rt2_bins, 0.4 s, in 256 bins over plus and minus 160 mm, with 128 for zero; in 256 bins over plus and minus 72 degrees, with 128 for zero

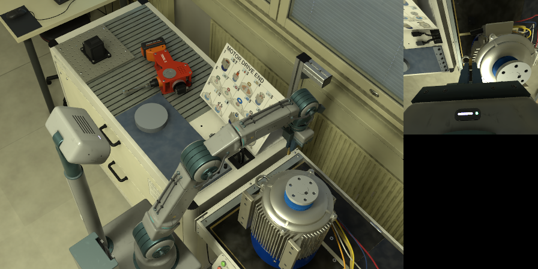R 572 -91 444, 0 0 -100, -3 -100 0, 7. Base. Camera -273 -620 1798, 38 45 -81, 78 -63 2

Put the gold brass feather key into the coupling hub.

0 101 62 157 128 128 128 255 128 128 128
